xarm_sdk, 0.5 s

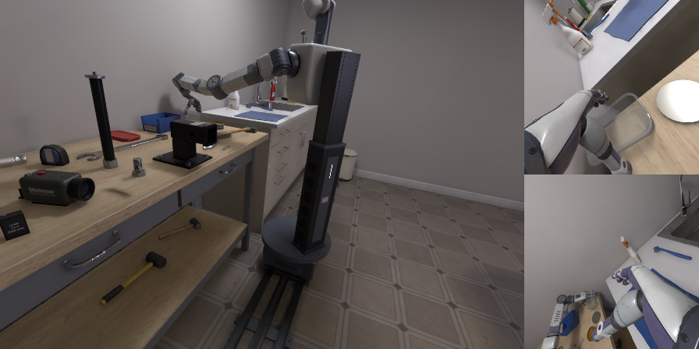R 508 -92 1326, -1 94 -34, 98 -6 -21, 96, tips 15 -12 123, 21 106 124, 4 106 125, -13 107 122, -28 104 102. L 663 450 942, 7 5 -100, -53 85 0, 96, tips 15 21 118, 21 -115 119, 4 -115 120, -12 -115 116, -28 -113 96. Base. Camera -944 962 1229, 76 -52 -39, -54 -84 8
right.set_servo_cartesian([508.4, -92.4, 1325.9, -147.8, -66.6, 56.2])
right.set_gripper_position(850)
right.move_thumb(14.9, -12.0, 123.1)
right.move_index(21.1, 105.6, 124.2)
right.move_middle(3.9, 106.3, 125.3)
right.move_ring(-12.6, 106.7, 121.6)
right.move_little(-28.1, 104.4, 102.2)
left.set_servo_cartesian([663.2, 449.8, 942.1, 179.9, 4.8, -148.0])
left.set_gripper_position(850)
left.move_thumb(14.9, 20.8, 118.2)
left.move_index(20.8, -114.9, 118.9)
left.move_middle(4.2, -115.1, 120.4)
left.move_ring(-12.3, -115.5, 116.3)
left.move_little(-28.4, -112.8, 96.2)
base.move(0.0, 0.0, 0.0)

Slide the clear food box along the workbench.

right.set_servo_cartesian([508.2, -92.6, 1326.0, -147.8, -66.6, 56.3])
left.set_servo_cartesian([663.2, 449.9, 935.6, 179.9, 4.9, -148.0])
left.move_thumb(14.8, 16.9, 120.2)
left.move_index(20.8, -108.9, 121.9)
left.move_middle(4.2, -110.1, 123.5)
left.move_ring(-12.3, -111.5, 119.3)
left.move_little(-28.4, -107.8, 99.2)
